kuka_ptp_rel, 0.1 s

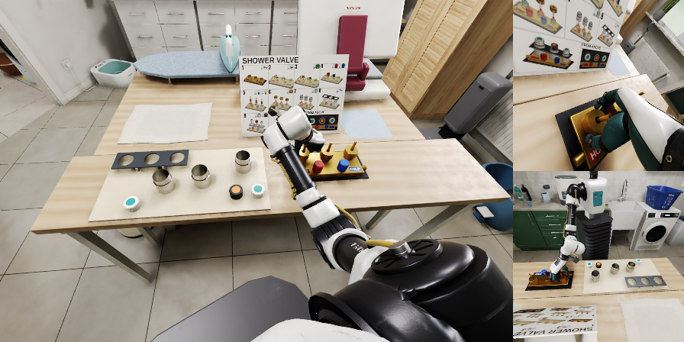R joints 22 21 91 -15 -100 68, 472 -461 64, 0 0 -100, 21 -98 0, 53, tips 15 13 124, 25 80 125, 6 81 126, -10 40 58, -22 41 53. Torso joints 335. Base. Camera 81 -41 630, 54 -32 -78, -48 -88 2

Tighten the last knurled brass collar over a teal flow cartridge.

PTP_REL {A1 -3.54, A2 4.64, A3 3.28, A4 8.20, A5 5.29, A6 -6.53}
GRIP(52.5)
SET_little({little_x -0.1, little_y 0.7, little_z 2.3})
